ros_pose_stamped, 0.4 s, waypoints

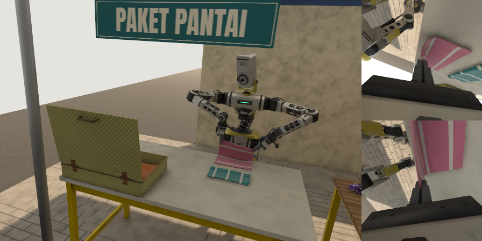R 332 -120 130, -18 0 -98, 98 1 -18, 4. L 328 131 112, -14 -64 -75, 98 0 -19, 3. Base. Camera 2150 150 808, -91 -30 -28, -33 94 6
right_pose: {position: {x: 0.3322, y: -0.1200, z: 0.1302}, orientation: {x: -0.702, y: -0.706, z: 0.065, w: 0.064}}
right_gripper: {position: 0.0036}
left_pose: {position: {x: 0.3278, y: 0.1308, z: 0.1120}, orientation: {x: 0.638, y: 0.686, z: -0.301, w: 0.178}}
left_gripper: {position: 0.0026}
base: {forward: 0.0000, left: 0.0000, turn_left: 0.000}

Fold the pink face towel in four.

right_pose: {position: {x: 0.3666, y: -0.1200, z: 0.1240}, orientation: {x: -0.697, y: -0.705, z: 0.094, w: 0.089}}
right_gripper: {position: 0.0056}
left_pose: {position: {x: 0.3597, y: 0.1292, z: 0.1106}, orientation: {x: 0.633, y: 0.694, z: -0.313, w: 0.143}}
left_gripper: {position: 0.0019}
base: {forward: 0.0001, left: 0.0000, turn_left: 0.000}
